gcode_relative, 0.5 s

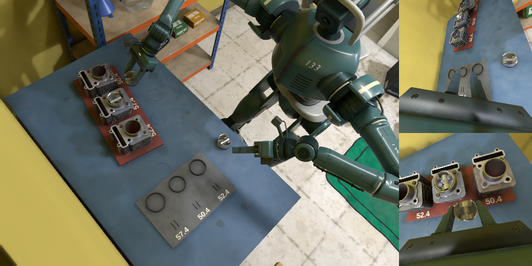R 573 -327 917, 57 3 -82, 3 -100 -1, 49. L 420 146 1003, 58 -58 -57, -70 0 -71, 22. Base. Camera 834 380 1866, -34 -35 -87, -85 51 13

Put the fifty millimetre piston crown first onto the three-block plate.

T1 G91 G1 X46.3 Y-77.6 Z37.7 A0.0 B0.0 C0.0 S39.7
